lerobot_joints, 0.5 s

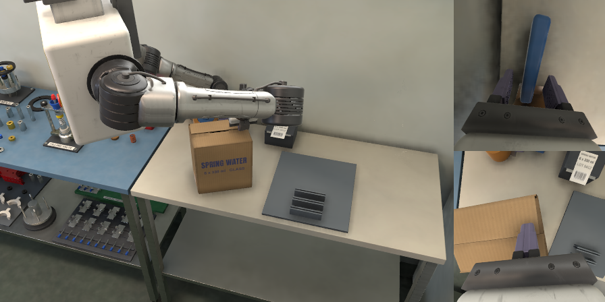R joints 78 10 -119 94 62 -34 23, 444 85 1110, 11 45 -88, 98 -22 1, 0. L joints 26 34 -44 52 61 -49 -39, 514 385 903, 20 -17 -97, -63 -77 1, 56. Torso joints 667. Base. Camera -31 -1027 2039, 27 71 -66, 93 -37 -3
{"right_j1.pos": 77.9, "right_j2.pos": 9.9, "right_j3.pos": -119.5, "right_j4.pos": 93.9, "right_j5.pos": 61.5, "right_j6.pos": -33.8, "right_j7.pos": 22.9, "right_grip.pos": 0, "left_j1.pos": 26.4, "left_j2.pos": 33.8, "left_j3.pos": -44.1, "left_j4.pos": 51.6, "left_j5.pos": 60.6, "left_j6.pos": -49.1, "left_j7.pos": -38.6, "left_grip.pos": 59, "t1.pos": 667.4, "forward.pos": 0.0, "left.pos": 0.0, "turn_left.pos": 0.0}

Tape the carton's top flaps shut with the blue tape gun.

{"right_j1.pos": 77.6, "right_j2.pos": 9.9, "right_j3.pos": -119.5, "right_j4.pos": 93.7, "right_j5.pos": 61.1, "right_j6.pos": -33.6, "right_j7.pos": 23.0, "right_grip.pos": 0, "left_j1.pos": 27.4, "left_j2.pos": 30.6, "left_j3.pos": -43.8, "left_j4.pos": 44.3, "left_j5.pos": 62.0, "left_j6.pos": -46.4, "left_j7.pos": -43.4, "left_grip.pos": 59, "t1.pos": 667.2, "forward.pos": 0.1, "left.pos": -0.1, "turn_left.pos": 0.0}
